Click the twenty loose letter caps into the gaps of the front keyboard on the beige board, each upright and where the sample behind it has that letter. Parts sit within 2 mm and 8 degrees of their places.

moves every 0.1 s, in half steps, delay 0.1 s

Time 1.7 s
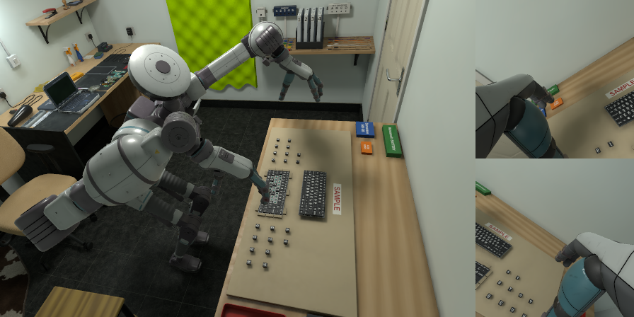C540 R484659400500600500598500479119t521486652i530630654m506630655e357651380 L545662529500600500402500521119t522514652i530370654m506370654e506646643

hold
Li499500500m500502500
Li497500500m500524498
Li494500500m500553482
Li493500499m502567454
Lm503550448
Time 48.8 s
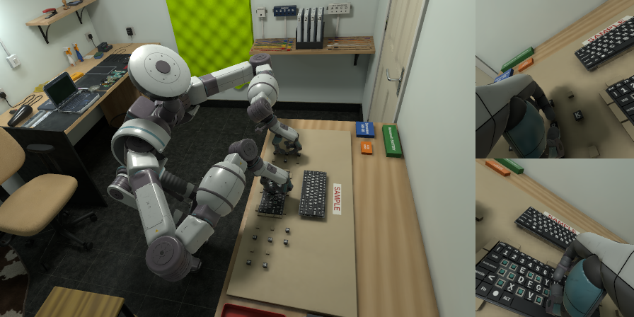C540 R514735467500600500595500469000t524543633i527572636m509555579e424707383 L532734527500600499401500514002t524458633i527425636m509446593e511681647

Lt500496500i500505500
Rt500498500i500502500 Lt500500499i500502499
Rt500497500i499504500m500499506 Lt501498498i501504498m500500497
R500494500t500498500m500500507e498490496 Lt501497497i501504497m500501496
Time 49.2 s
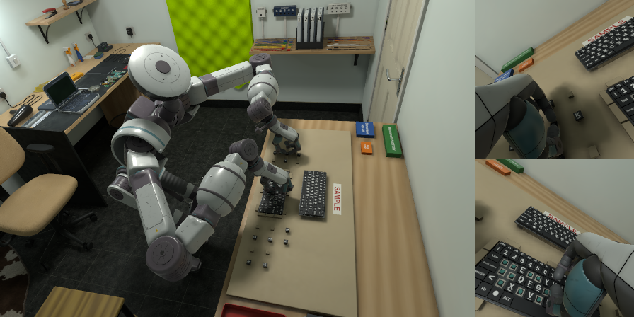C540 R514735467499600500595501469002t524542634i527574636m509555579e424707383 L532733527500600499401500514000t524457634i527428636m509446593e511681647

R496488500502500504500m500500507 Lt501495498i501505498
R482488499503500507500m500500508 Lm500500496
R470496500503500512500 Lm500500496
R476498500m500500505 Lm500500496
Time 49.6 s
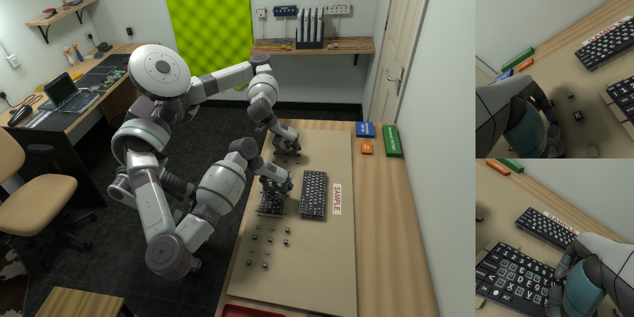C540 R513733467497600501595504469005t524540634i526577636m509554588e424705382 L532734527500600499401500514000t524457633i527428636m509447588e511681647

Lm500500496
hold
Lm500500496
hold
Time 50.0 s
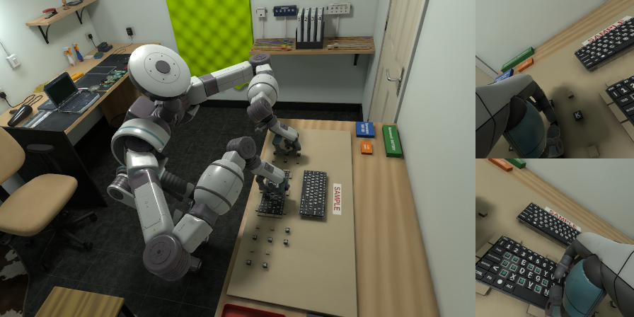C540 R509733467493600501595507469005t524540634i526577636m509554592e423705382 L532734527500600499401500514000t524457634i527428636m509446583e511681647

R501506502 Lm500499497
R501516502
R501522502
R500524500 Lm500499499
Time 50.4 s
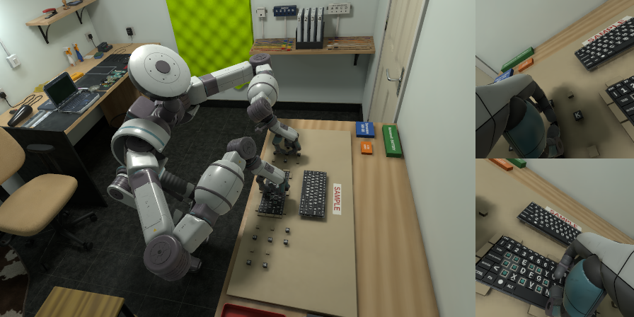C540 R509734467493600501595507469005t524540634i526576635m509554592e423706382 L532734527500600499401500514000t524457634i527428636m509445580e511681647

R500522500 L500496500
R498520501501500502500 L499488498
R498510501 L498480490
R497498499 L497476477
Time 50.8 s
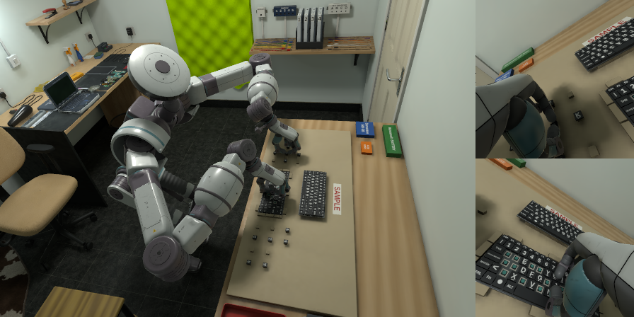C540 R510735467494600502595506469004t524540633i527575633m509554592e423706382 L532732527500600499401500514001t524457634i527428636m509444579e511680647

R497480488i499501503 L492478462502500499500e517478460
R494462472500500500500 L486486449
R491458445499500498500 L482492440
R488474418i500499499e421470469 L481500436
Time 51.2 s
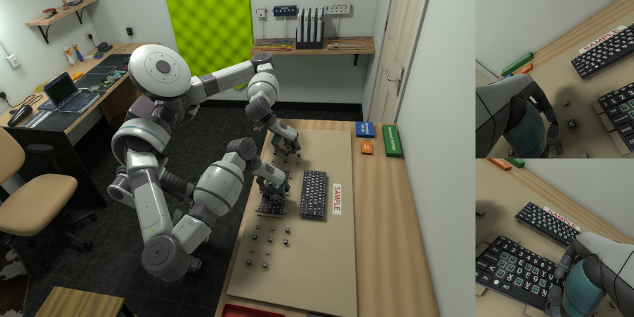C540 R509732465494600502595507469005t524540634i526577636m509554593e421704381 L530728521500600499401501514001t524457634i527428636m509444579e514677640

R487490401499500498500e398470466 L481500436
R486498395498502496500e390470470 L482500438
R486500395 L482500438499502498500
R487500396498500496500 L482502438e514494433
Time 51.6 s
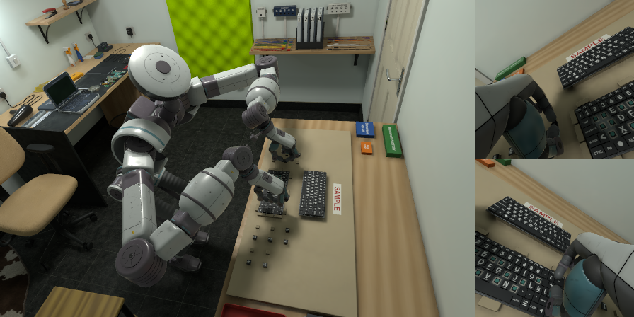C540 R507728447495600501595505468005t524540634i526576636m509554593e403698375 L526728508500600500401500514001t524457634i527428636m509444579e519677626

R487500396498500496500 L483502437e513494435
R485498397 L482498438e511494430
R486504403500500496500 L482500438e509496431
R489512415 L482500438
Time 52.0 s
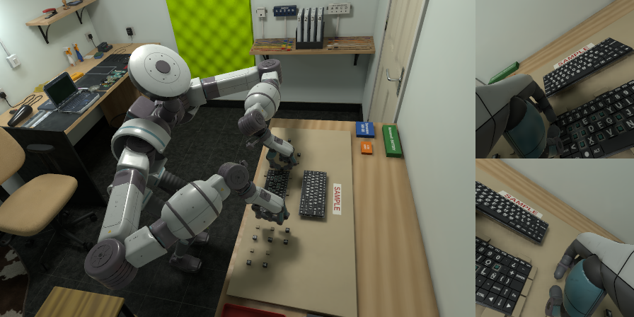C540 R504728424497600500595503468005t524540634i526576636m509554592e380692372 L522728494501600499401501515001t524457634i527428636m509444579e522676609

R492520438498502496500 L482506440
R495526465 L483514446500502500500
R500524485499500498500 L489520461
R500520496 L495520478
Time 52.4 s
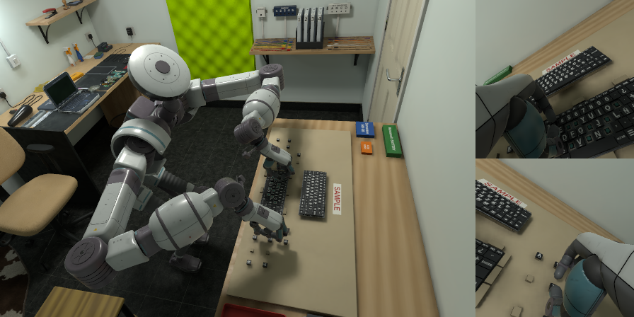C540 R503732413499600500595501468005t524540634i526576636m509554593e374690373 L519729483501600500401501515001t524457634i527428636m509444579e523676599

R499512498 L498516490
R498508501 L498512496e500504496
L499508498e500498500
hold
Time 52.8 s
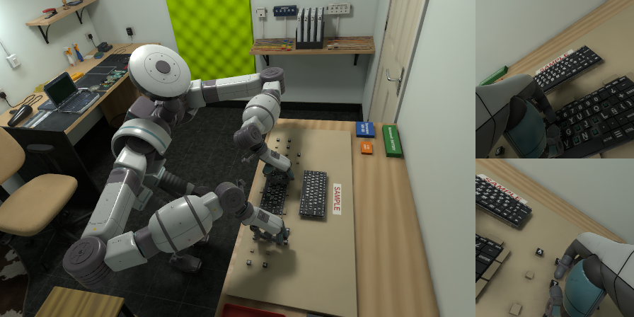C540 R503735412499600500595501468005t524540634i526576636m509554592e372690373 L518733480501600500401501515001t524457634i527428636m509444579e523678596

hold
hold
hold
Rt500504500i500496500 Lt500497499i500502499
R500500500500502500500t500505500i500495500 L498502501501500502500t501500500i500501500
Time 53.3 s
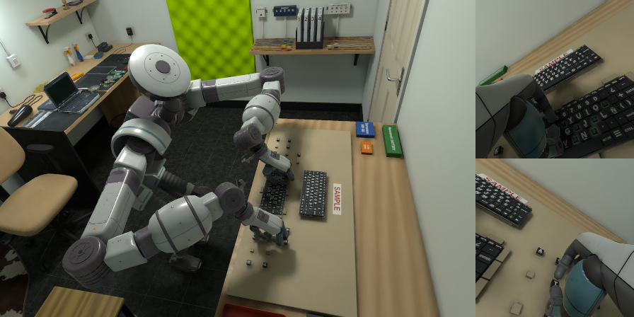C540 R503735412499600500595501468004t524540634i526575636m509554592e372689373 L518733480501600499401501515001t524457634i527428636m509444579e523678596

Ri501495500 Lt500501500i500499500
Rt500504500i501495500
Rt500500499i500498499 L500500500t500502500i500498500
Rt501503497i501496497m500500497 Lt500502500i500497500
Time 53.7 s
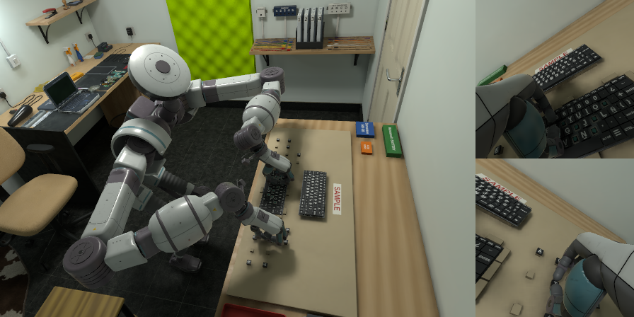C540 R503735412499600500594501467000t524543634i527572637m509554593e373690373 L518733480500600500401500515001t524458634i527428636m509444579e523678596

Rm500499496 L500494500t500503500i500496500
Rt501506498i501495498 L496488502500500504500t500501500m500500501
Rm500500496 L484488509501500508500m500501505
R500500500m500500496 L473494514500500511500i499499500m500500507
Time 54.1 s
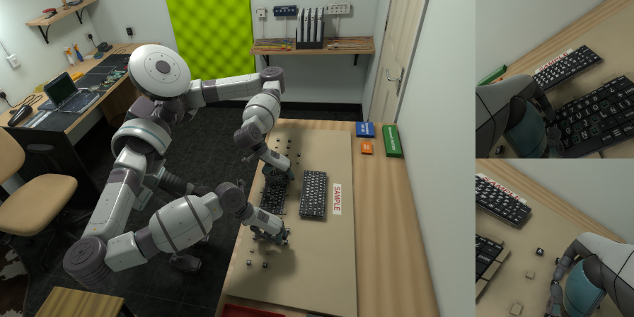C540 R503735412499600500594501467000t524543634i527572636m509554588e373690373 L517732481498600500401498515006t524460634i527424636m509445580e523678596

Rt501505498m500500496 L479498511501500508500m500500507
Rm500500496 Lm500500507
L500500500m500501506
Rm500500496 Li500501499m500501505
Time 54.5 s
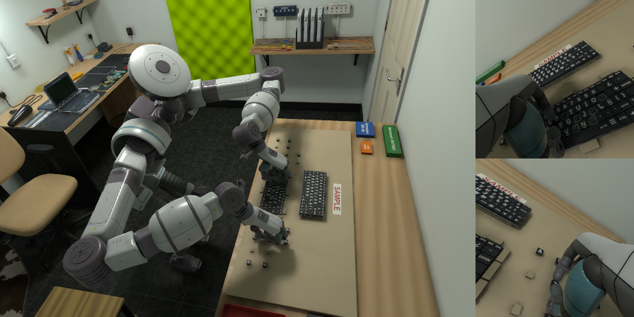C540 R503735412499600500594501467000t524543634i527572636m509554584e373690373 L514731482494600500401494515006t524460634i526423636m509445588e523678597

hold
L500506500m500500502
Rm500501498 L499514498
L499522498
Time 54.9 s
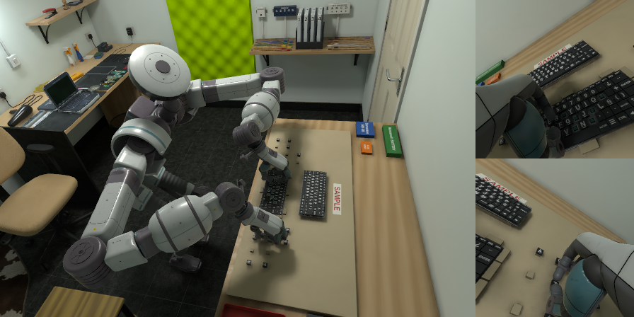C540 R503735412499600500594501467000t524543634i527572636m509554580e373690373 L514732482494600501401494515005t524460634i526424635m509446592e523679597

L500524500e501508502
L500520500i500499501
L497518499
R502494499 L497510499i499498504
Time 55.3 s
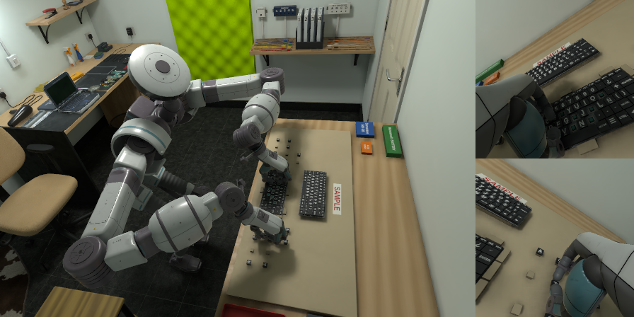C540 R503735412499600500594501467000t524543634i527572636m509555579e373690373 L514734482495600500401495515004t524460634i527425633m509446593e523680597

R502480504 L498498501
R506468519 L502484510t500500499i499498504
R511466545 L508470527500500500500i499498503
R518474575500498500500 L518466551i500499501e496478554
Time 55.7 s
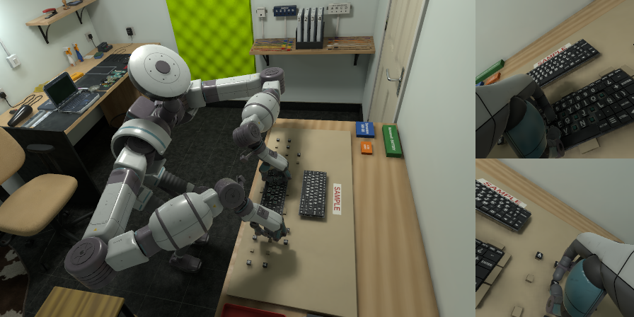C540 R503730416500600500594501467000t524543634i527572636m509555579e376691373 L515731484495600500401495515005t524460633i526423637m509446593e523678599

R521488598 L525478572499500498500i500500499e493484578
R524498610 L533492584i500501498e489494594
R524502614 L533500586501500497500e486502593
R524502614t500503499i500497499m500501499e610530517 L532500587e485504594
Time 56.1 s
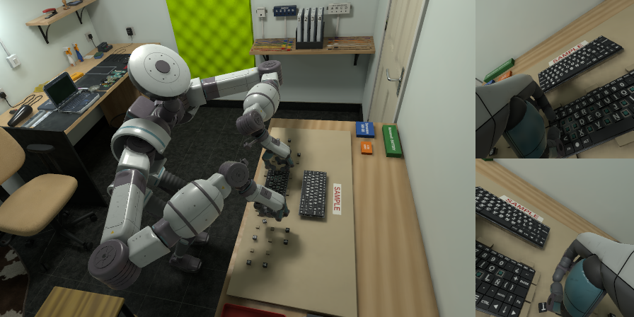C540 R507728434500600500595500468000t525547632i528567634m509555579e389695373 L520728498496600500401496515005t524460633i526424636m509446593e522676612

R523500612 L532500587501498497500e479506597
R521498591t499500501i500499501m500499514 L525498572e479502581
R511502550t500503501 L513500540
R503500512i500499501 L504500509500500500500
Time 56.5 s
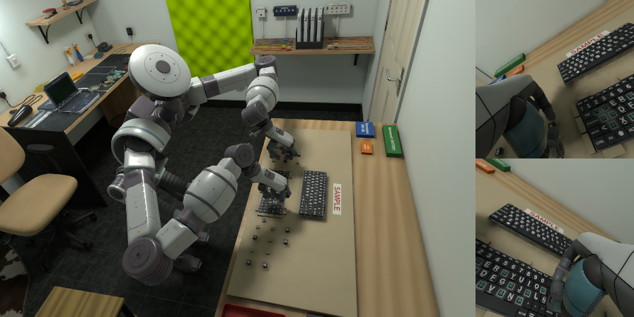C540 R512728454499600499595500468000t524548632i528566635m509554585e410701377 L525728513497600500401497514005t524460633i526424635m509446593e518677630

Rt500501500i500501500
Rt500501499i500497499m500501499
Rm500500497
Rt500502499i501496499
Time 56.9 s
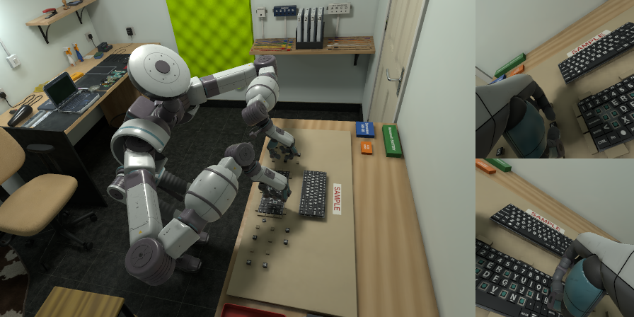C540 R512728454499600500595501468000t524549633i528566635m509554591e412701378 L525729513497600500401497514005t524460633i526424635m509446593e517677632

R500500500500488500500t500501499i500499499
R499500498500474500500t500496500i499505500m500500501
R500500496500462500500t500493500i499510500m500500503
R500500496500458500500t500492501i499510500
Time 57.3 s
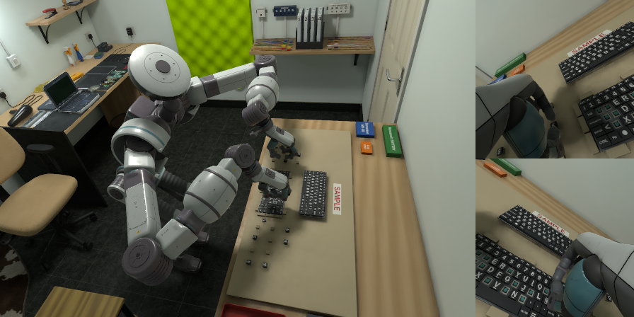C540 R512728454499600499598501482000t524546633i527570635m509554591e409700377 L525728513497600500401497514005t524460633i526424635m509446593e517677632

R500500496500458500500
R498500495502460499500
R498500495502460499500t500499500
R497500493502458499500
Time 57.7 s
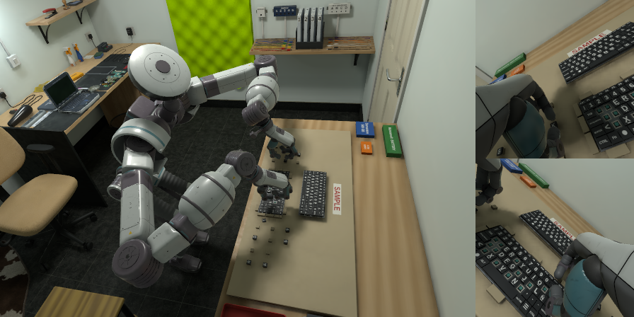C540 R511728454499600499600501507004t524540634i527576635m509554593e404700375 L525729513497600500401497514005t524460633i526424635m509446593e517677632

R497500493502458499500
R499500492502458499500e479490496
R496500491500460500500
R496498491500460500500
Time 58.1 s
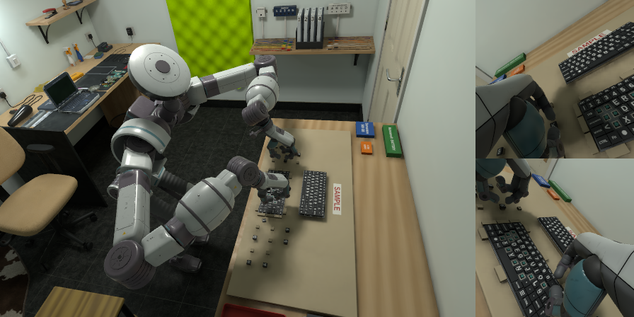C540 R511728452500600499592500539005t524540633i527576635m509554593e398698374 L525728513497600500401498514005t524460633i526424635m509446593e517677632

R494500492503458501500
R496500491503458501500
R496502491501460502500
R496500491500460500500
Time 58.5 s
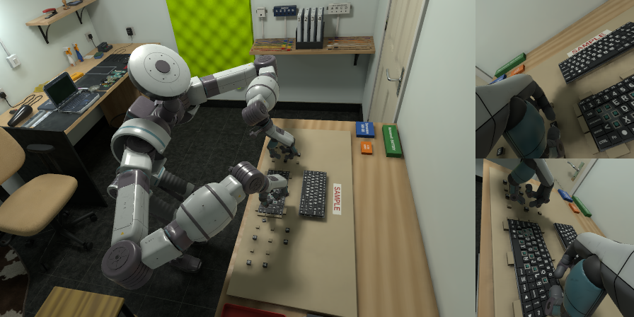C540 R510728450500600500579500561005t524540633i527576635m509554593e397698374 L525729513497600500401497514005t524460633i526424635m509446593e517677632

R495500489500460500500
R493500490501458502500
R493500490501458502500e519502503
R495500489501460502500
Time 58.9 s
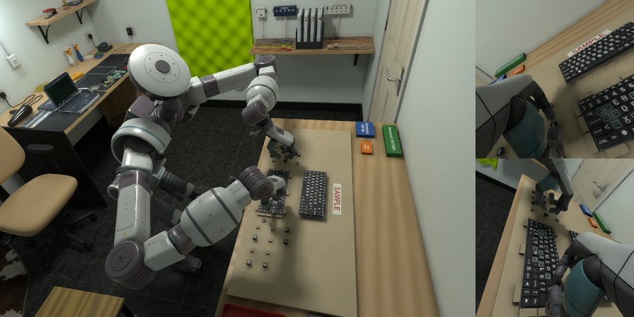C540 R509728449500600500559500581005t524540633i527576635m509554593e399700375 L525728513498600500401498514005t524460633i526424635m509446593e517677632

R494500487498460501500
R493502488498460501500
R493502490501458502500
R493500490501458502500
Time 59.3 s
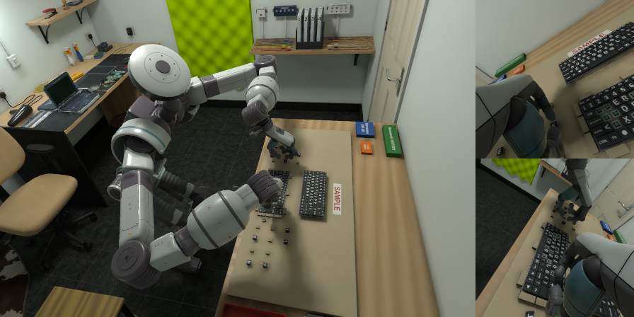C540 R507728446501600500530500595005t524540633i527576635m509554593e404702376 L525728513498600500401498514005t524460633i526424635m509446593e517677632

R493500490499460503500
R493500488498460501500
R493500488499460503500
R493502490499458503500
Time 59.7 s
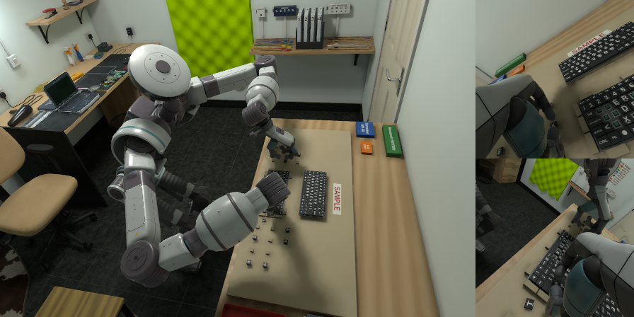C540 R506728444501600501502499600005t524540633i527576635m509554593e410704377 L525728513498600500401498514005t524460633i526424635m509446593e517677632

R493502490499458503500e535502511
R494502492498460501500
R493500490498460501500
R494500492498460501500
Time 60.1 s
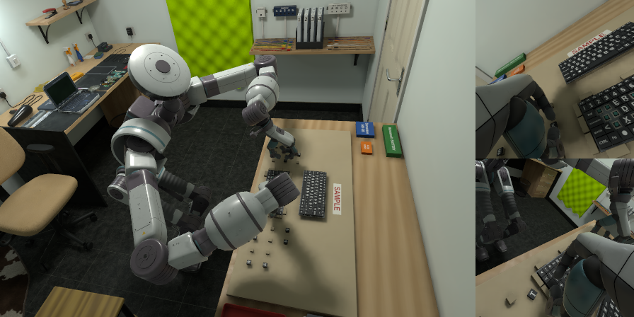C540 R505728442501600501477499597005t524540633i527576635m509554593e415704379 L525728513497600500401497514005t524460633i526424635m509446593e517677632

R494500492496460502500
R494500492496460502500
R495500493498458501500e533488510
R495500493499458503500e526468504
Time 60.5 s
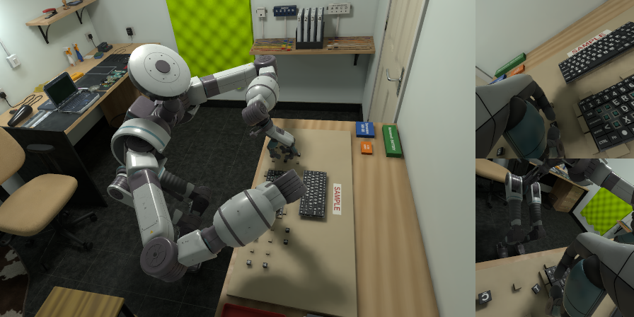C540 R503728440501600501447500585005t524540633i527576635m509554593e423705382 L525729513497600500401497514005t524460633i526424635m509446593e517677632

R495500493496458502500e522452501
R495500493498460501500e521452502
R494500496498460501500e519452503
R496502495498460501500e519454505
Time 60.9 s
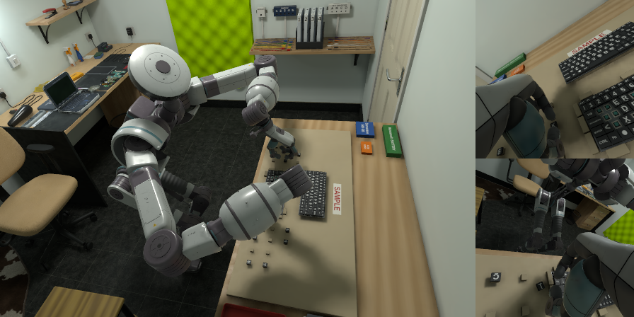C540 R502728439500600501425500566005t524540633i527576635m509554593e427696382 L525728513497600500401497514005t524460633i526424635m509446593e517677632

R497504497498458501500e520458506
R497508499500458500500e518452505
R497510499498460501500e518442507
R498510501498460501500e517436508
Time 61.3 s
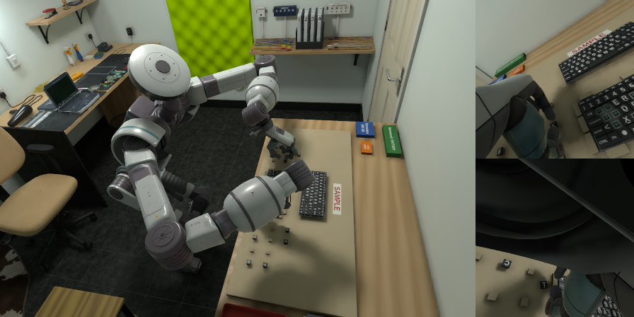C540 R501730438500600501411500545005t524540633i527576635m509554593e429689383 L525729513497600500401497514005t524460633i526424635m509446593e517677632

R498508501498460501500e515436509
R498508501500458500500e516444511
R500506500500460500500e514444511
R501504502500460500500e515444513
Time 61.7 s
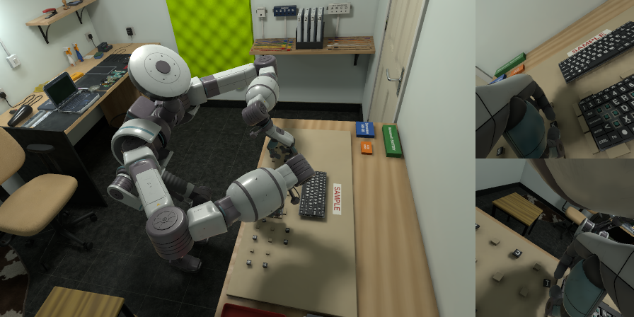C540 R501731438499600500402499518005t524540633i527576635m509554593e433677385 L525728513497600500401497514005t524460633i526424635m509446593e517678632

R499504503497470499500
hold
hold
hold
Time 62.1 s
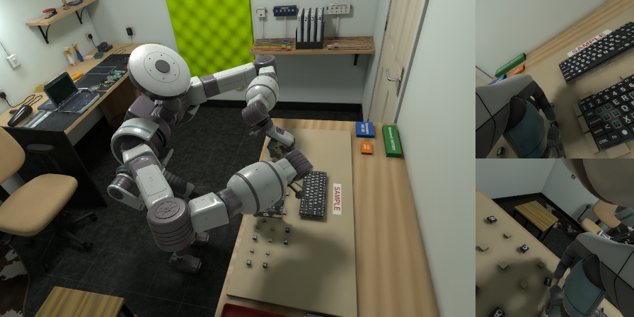C540 R501732438500600499400500502005t524540633i527576635m509554593e435670387 L525729513497600500401497514005t524460633i526424635m509446593e517677632

hold
R490504493e490484498 Le500498500
R483512486e480476494
R485516487e485482496
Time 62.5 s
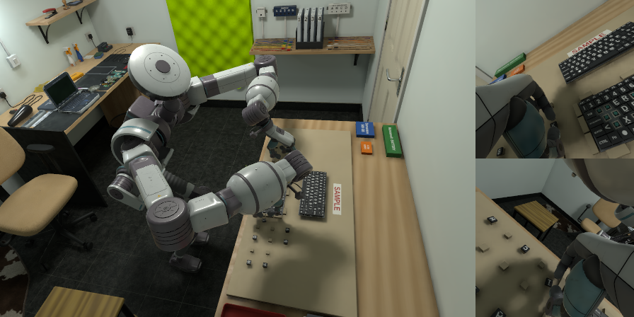C540 R499733437500600499400500502005t524540633i527576635m509554593e433668386 L525729513497600500401497514005t524460633i526424635m509446593e517677632

R493518494
R499520498
R502514499
R500508500
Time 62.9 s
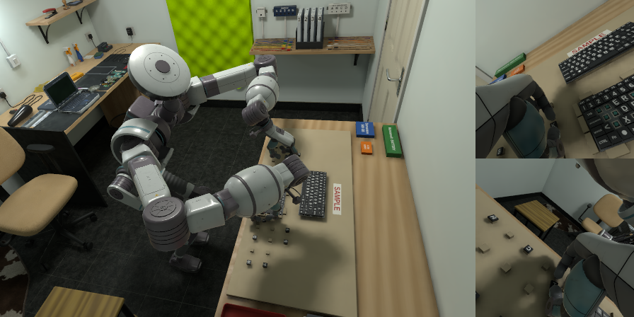C540 R498736436500600499400500502005t524540633i527576635m509554593e432668386 L525729513497600500401497514005t524460633i526424635m509446593e517677632

hold
hold
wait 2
Rt500504500i500497500
Rt500506500i500495501
